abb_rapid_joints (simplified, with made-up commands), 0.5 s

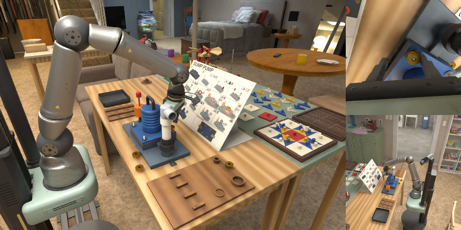R joints 22 16 12 106 2 65 -139, 472 -70 81, -9 11 -99, -79 -61 1, 71. Torso joints 373. Base. Camera 105 -766 542, 42 78 -47, 88 -48 -1
MoveAbsJ [21.9,15.7,11.9,106.5,2.3,64.6,-138.8], v10, fine, tool0;
g_MoveTo 71.1;
Set_torso [373.5];
Set_base [0.0,0.0,0.0];

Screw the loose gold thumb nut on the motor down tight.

MoveAbsJ [19.5,19.0,12.9,101.8,2.0,65.7,-135.6], v80, fine, tool0;
g_MoveTo 69.9;
Set_base [0.1,0.3,0.1];
